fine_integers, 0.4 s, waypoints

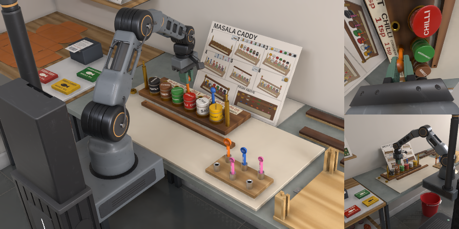R 557 143 118, 0 0 -100, -100 0 0, 13. Base. Camera -656 -1101 1096, 56 62 -55, 70 -71 -9
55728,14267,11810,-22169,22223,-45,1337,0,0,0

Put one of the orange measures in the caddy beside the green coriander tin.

55733,14279,11227,-22162,22164,-70,3037,-4,-1,1
